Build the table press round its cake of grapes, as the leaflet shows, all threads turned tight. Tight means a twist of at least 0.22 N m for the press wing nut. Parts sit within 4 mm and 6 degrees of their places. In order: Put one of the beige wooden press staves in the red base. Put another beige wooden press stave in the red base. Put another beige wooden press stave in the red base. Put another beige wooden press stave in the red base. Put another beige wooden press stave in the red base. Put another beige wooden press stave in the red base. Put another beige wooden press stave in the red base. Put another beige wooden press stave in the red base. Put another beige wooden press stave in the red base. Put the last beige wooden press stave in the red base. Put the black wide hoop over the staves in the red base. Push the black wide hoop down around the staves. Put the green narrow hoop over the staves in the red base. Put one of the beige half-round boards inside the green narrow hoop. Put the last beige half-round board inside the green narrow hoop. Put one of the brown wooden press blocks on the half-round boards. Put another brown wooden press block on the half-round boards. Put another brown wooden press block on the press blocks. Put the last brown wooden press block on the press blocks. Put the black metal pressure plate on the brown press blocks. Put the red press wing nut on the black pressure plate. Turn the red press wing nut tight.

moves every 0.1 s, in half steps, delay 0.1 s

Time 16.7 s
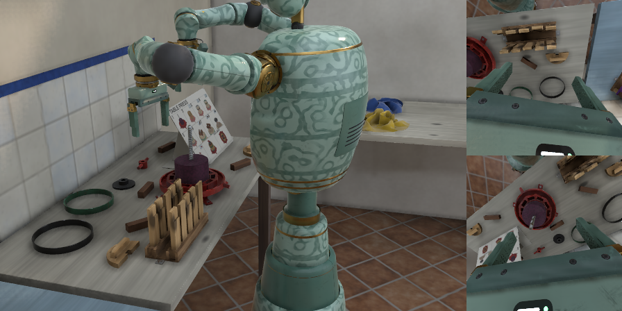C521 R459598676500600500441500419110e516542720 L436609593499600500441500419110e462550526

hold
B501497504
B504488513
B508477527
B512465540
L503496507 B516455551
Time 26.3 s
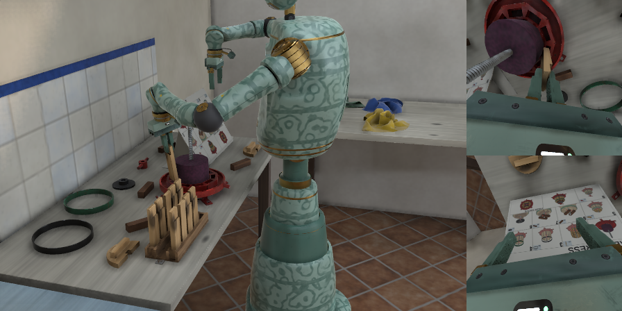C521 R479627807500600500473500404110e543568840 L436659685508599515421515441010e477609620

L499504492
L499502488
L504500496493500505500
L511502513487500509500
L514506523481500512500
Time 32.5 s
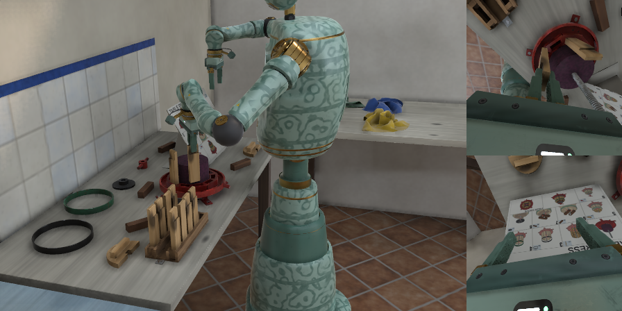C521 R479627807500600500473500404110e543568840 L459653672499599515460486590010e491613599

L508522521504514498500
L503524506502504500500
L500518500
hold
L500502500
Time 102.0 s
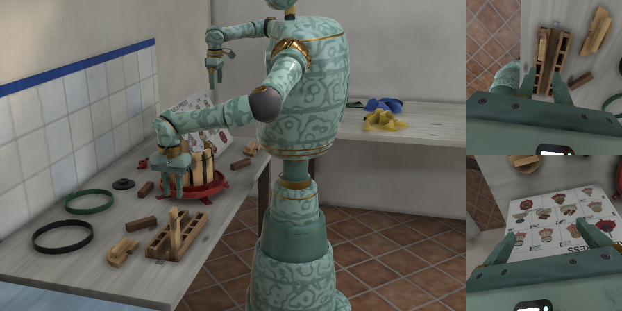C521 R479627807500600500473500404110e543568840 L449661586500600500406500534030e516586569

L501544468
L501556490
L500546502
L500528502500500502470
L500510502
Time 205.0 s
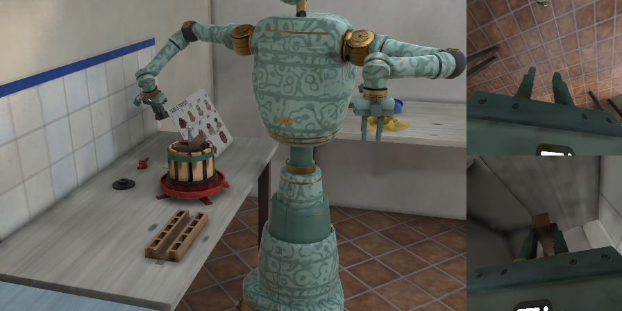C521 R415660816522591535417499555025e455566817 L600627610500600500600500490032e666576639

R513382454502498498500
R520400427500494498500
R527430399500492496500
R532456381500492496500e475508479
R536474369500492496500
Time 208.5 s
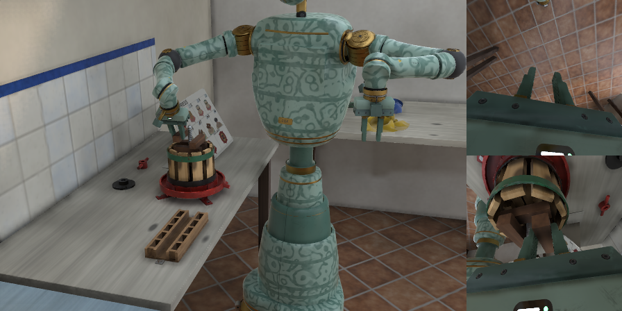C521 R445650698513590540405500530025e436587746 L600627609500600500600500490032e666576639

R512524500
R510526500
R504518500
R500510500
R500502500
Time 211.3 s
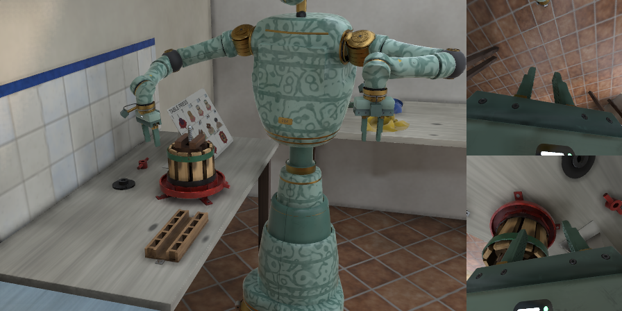C521 R416660706506600504444500583064e436592771 L600627610500600500600500490032e666576639

R391586537487566538500
R399586535493564538500
R409582533497560536500
R437574526499548530500
R466562515501536524500
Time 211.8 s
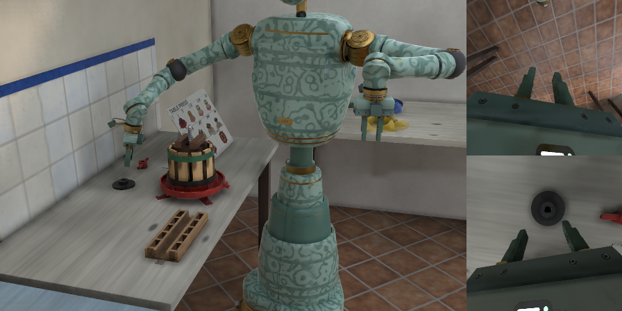C521 R388682715475597500499500600064e439602771 L600627610500600500600500490032e666576639

R486542508501524516500
R496522502502512510500
R500510500
hold
hold
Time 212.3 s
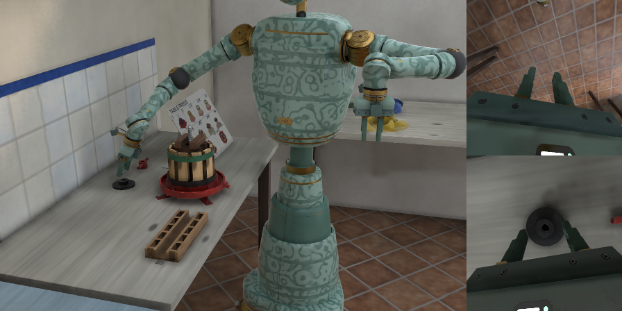C521 R383692717463593507518500598064e442609765 L600627609500600500600500490032e666576639

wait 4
R500500498
hold
hold
hold
R502520500
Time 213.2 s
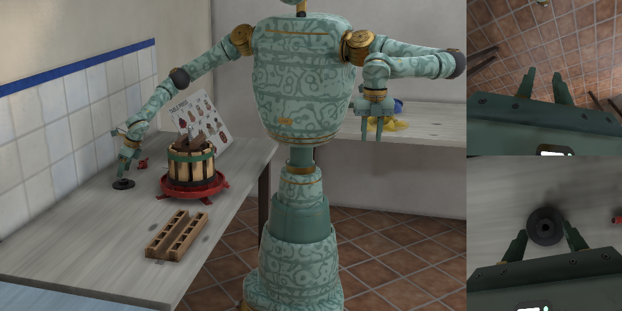C521 R383692717463593507518500598064e442609765 L600627609500600500600500490032e666576639

R502542500
R502550498
R500538500
R502522500
hold
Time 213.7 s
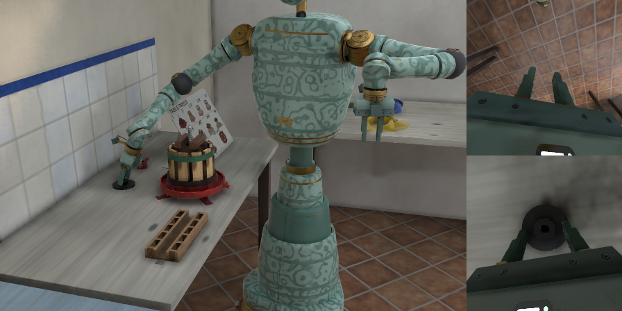C521 R383701717463593507518500598064e445614760 L600627609500600500600500490032e666576639

hold
R500498500500502500460
R500500500500502500460
R500500500500500500460
R500500502500500500461
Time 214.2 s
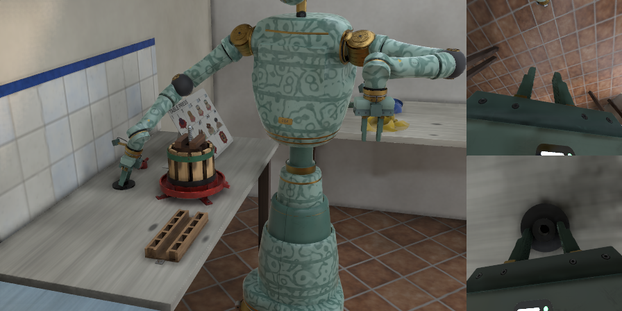C521 R384702717463593507519500598039e445614759 L600627609500600500600500490032e666576639

hold
hold
R500478500
R502454500
R508420494500504500500e473452539
R522396489500510500500e471442541
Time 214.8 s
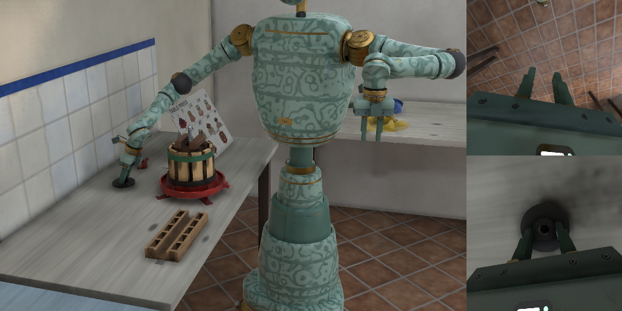C521 R384698717464593507519500598039e444612762 L600627609500600500600500490032e666576639

R545384479500522502500e473442533
R567388472500532502500e478446515
R581398465500538500500e478448495
R591400459498542500500e477442477
R595404459500544500500e479438463
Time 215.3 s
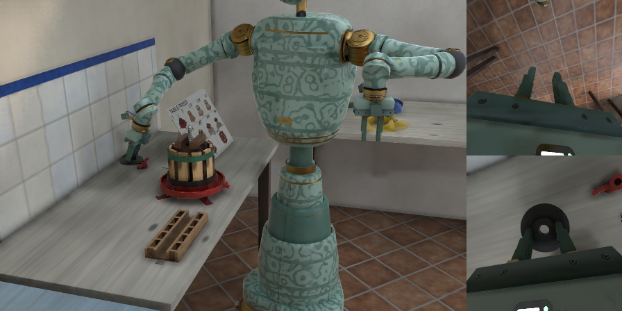C521 R397672711465593515539500592039e437598768 L600627609500600500600500490032e666575639

R595402461500544500500e481434453
R597406461500544500500e486434448
R597408461500544500500e492440444
R597404459500544500500e498442438
R599404459500544500500e502440438
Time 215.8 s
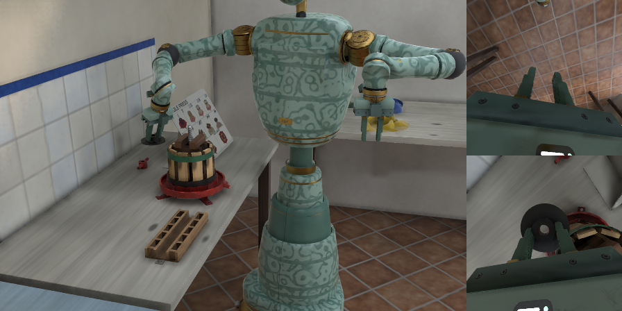C521 R422649701474593527572500570039e433582757 L600627609500600500600500490032e666576639

R599404459500544500500e508442432
R597408459500544500500e512446434
R591418463500540500500e514460442
R583434467502536500500e516466448
R567468474500528500500e515482454
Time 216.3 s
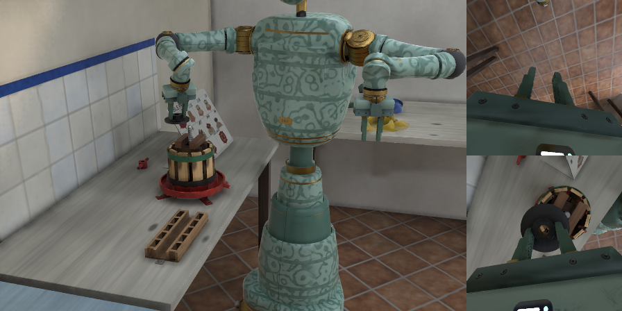C521 R447627691486593534593500537039e435569741 L600627609500600500600500490032e666576639

R549504480500520500500e511506468
R530534489500514500500e507526480
R514544494
R504538500
R502518500
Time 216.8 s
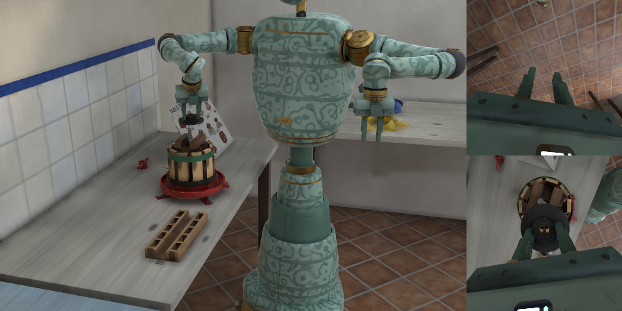C521 R458629686492593537598500521039e438571733 L600627609500600500600500490032e666576639

R502504500
R502498500
hold
hold
R497498522
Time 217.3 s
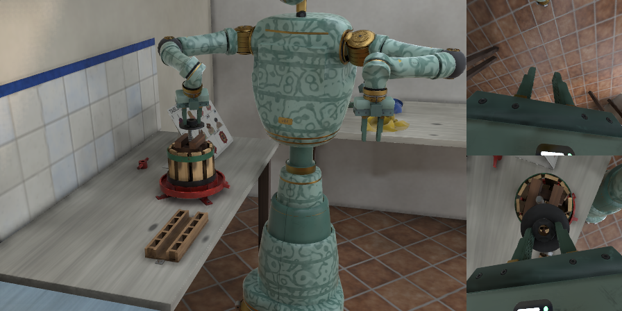C521 R458632686492593536598500521039e438573733 L600627609500600500600500490032e666576639

R491498544
R486500562
R486500566
R491508548
R495516526
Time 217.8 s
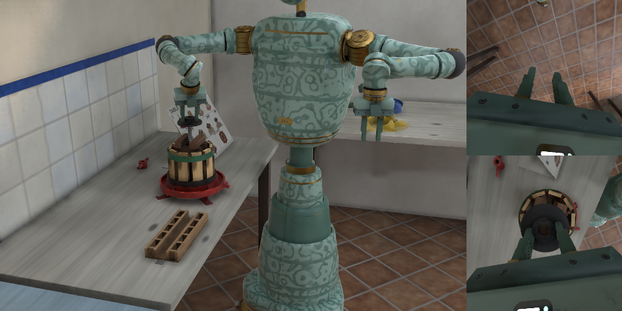C521 R455633699492593536598500521039e435574744 L600627610500600500600500490032e666576639

R500524510
R500528502
R500540500
R502550500
R502544502
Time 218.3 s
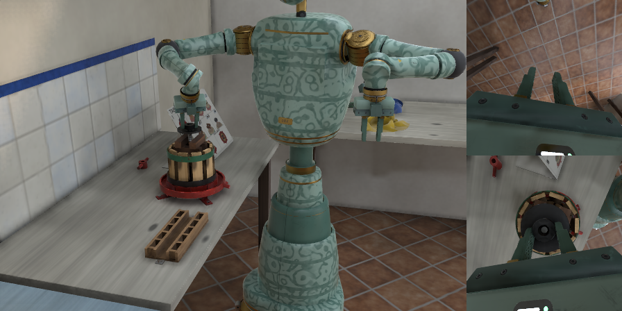C521 R455642701492593537598500521039e434578747 L600627609500600500600500490032e666576639

R502528500
R502512500
hold
hold
R500500502498500500510
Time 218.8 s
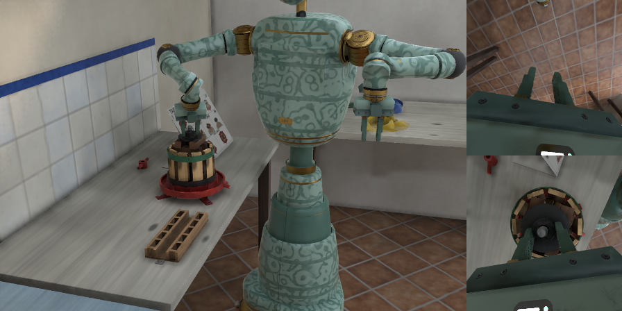C521 R455648701492593536598500521039e435582746 L600627609500600500600500490032e666576639

R500500502498500500509
hold
hold
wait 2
R500478500
R500456502
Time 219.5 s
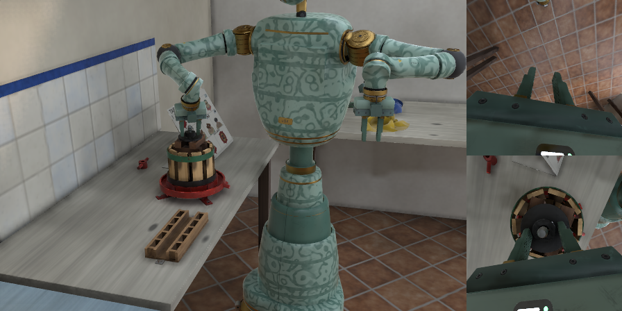C521 R455648701492593536598500521048e435582747 L600627609500600500600500490032e666576639

R496440506
R490440514498502500514
R475462529496504500500
R456492549494508498500
R436518568492510498500
